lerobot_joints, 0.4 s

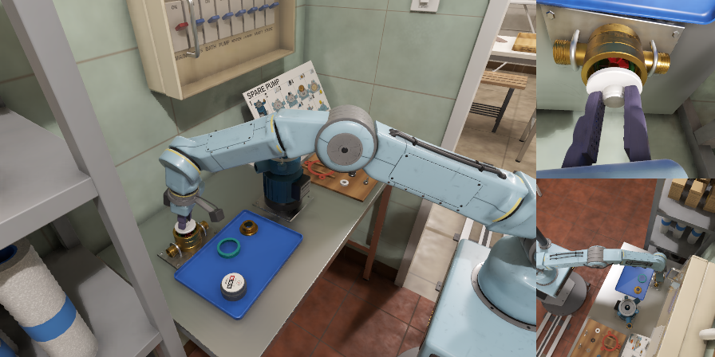R joints -21 64 7 46 -26 67 -15, 740 293 88, 19 9 -98, -39 92 1, 20. Torso joints 501. Camera 225 606 625, 50 -64 -59, -80 -60 -3
{"j1.pos": -20.6, "j2.pos": 64.5, "j3.pos": 7.4, "j4.pos": 46.2, "j5.pos": -26.0, "j6.pos": 67.3, "j7.pos": -15.0, "grip.pos": 28, "t1.pos": 500.5}

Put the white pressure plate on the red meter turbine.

{"j1.pos": -20.6, "j2.pos": 65.4, "j3.pos": 7.5, "j4.pos": 46.2, "j5.pos": -25.8, "j6.pos": 66.2, "j7.pos": -14.6, "grip.pos": 0, "t1.pos": 500.5}
